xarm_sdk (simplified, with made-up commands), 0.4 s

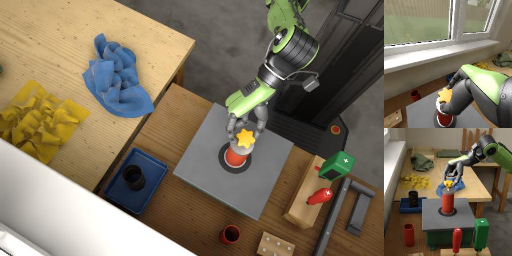R 493 -260 1066, 41 29 -87, 58 -82 0, 22, tips 15 20 124, 15 70 125, 7 45 63, -10 42 56. Base. Camera 798 -294 1775, -36 -11 -93, -39 92 4
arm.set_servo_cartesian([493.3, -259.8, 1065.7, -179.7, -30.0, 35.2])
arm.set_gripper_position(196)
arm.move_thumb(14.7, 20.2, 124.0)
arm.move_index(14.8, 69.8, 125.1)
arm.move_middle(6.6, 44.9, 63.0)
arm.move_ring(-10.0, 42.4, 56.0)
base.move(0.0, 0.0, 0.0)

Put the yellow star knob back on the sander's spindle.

arm.set_servo_cartesian([493.9, -259.6, 1058.3, -179.8, -30.0, 35.7])
arm.set_gripper_position(58)
arm.move_thumb(15.4, 33.8, 121.1)
arm.move_index(16.6, 56.5, 121.9)
arm.move_middle(6.6, 44.4, 63.7)
arm.move_ring(-10.0, 42.0, 56.1)
base.move(-0.1, 0.0, 0.0)
